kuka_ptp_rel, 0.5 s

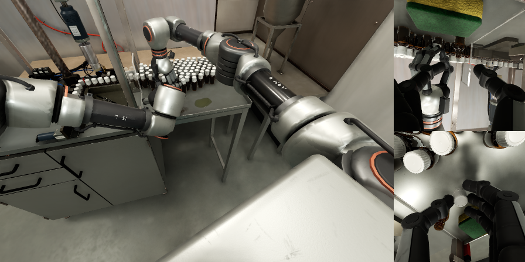R joints 89 18 -86 31 -93 91 -25, 749 -238 929, 0 0 -100, -78 -62 0, 17, tips 0 -16 144, 23 14 145, 0 19 147, -23 14 145. L joints 104 -12 -124 92 42 -71 33, 653 -171 966, 84 -9 -53, 9 100 -2, 42, tips 0 31 145, 23 -103 129, 0 -29 146, -23 -101 131. Torso joints 642. Camera 117 -39 1369, 56 -33 -76, -50 -86 0

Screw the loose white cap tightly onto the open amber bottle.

R: PTP_REL {A1 3.15, A2 -1.16, A3 0.46, A4 3.87, A5 0.67, A6 3.10, A7 -7.56}
R: GRIP(2.6)
L: PTP_REL {A1 -12.25, A2 -0.59, A3 3.31, A4 -16.37, A5 -6.66, A6 4.45, A7 -10.29}
L: GRIP(41.5)
SET_torso({t1 2.9})
